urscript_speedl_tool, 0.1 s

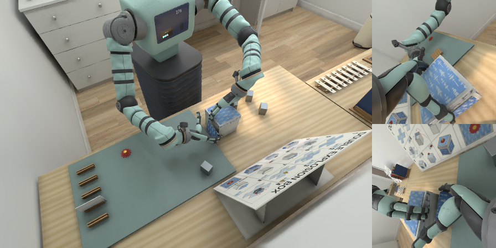R 61 649 479, 58 -1 82, 66 60 -46, 81, tips 13 -29 91, 18 108 92, 3 108 93. L 116 645 528, 0 100 0, 87 0 49, 81, tips 13 22 96, 17 -101 97, 3 -100 98. Base. Camera 740, -5 80 60, 100 7 0

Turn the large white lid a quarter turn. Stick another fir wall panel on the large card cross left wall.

speedl(in_tool([0.000, 0.000, 0.000, 0.00, 0.00, 0.00]), a=5) # right
rq_move(0) # right
set_thumb([0.000, 0.000, 0.000]) # right
set_index([0.000, 0.000, 0.000]) # right
set_middle([0.011, 0.010, 0.001]) # right
speedl(in_tool([0.000, 0.000, 0.000, 0.00, 0.00, 0.00]), a=5) # left
rq_move(0) # left
set_thumb([0.000, 0.000, 0.000]) # left
set_index([0.000, 0.000, 0.000]) # left
set_middle([0.000, 0.000, 0.000]) # left
set_base([0.000, 0.000, 0.00])
